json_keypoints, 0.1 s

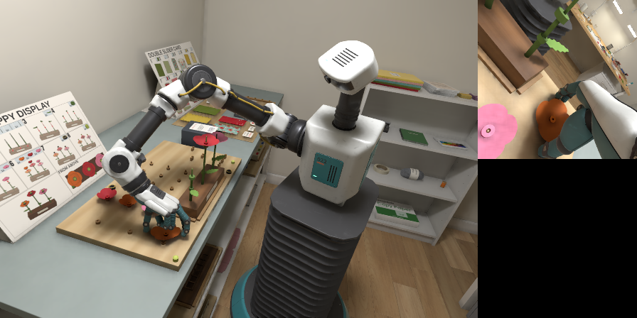R 506 -292 40, 9 12 -99, -53 85 5, 88, tips 15 -5 124, 24 99 125, 6 98 125, -10 40 66, -21 39 60. Base. Camera 934 154 618, -76 -44 -49, -55 83 11
{"arm": {"points": [495.2, -305.6, 158.2, 534.6, -337.6, 36.7, 477.2, -245.8, 42.3], "thumb": [15.1, -5.0, 124.2], "index": [23.6, 98.8, 125.5], "middle": [6.5, 98.2, 125.4], "ring": [-9.9, 40.2, 66.2], "little": [-21.4, 39.0, 59.9]}, "base": [0.0, 0.0, 0.000]}

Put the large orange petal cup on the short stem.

{"arm": {"points": [495.5, -306.0, 158.2, 534.2, -336.8, 36.7, 477.9, -247.0, 42.4], "thumb": [15.2, -2.1, 124.2], "index": [23.6, 96.2, 125.5], "middle": [6.5, 95.8, 125.4], "ring": [-10.2, 40.2, 66.4], "little": [-20.8, 39.1, 60.0]}, "base": [0.0, 0.0, 0.001]}
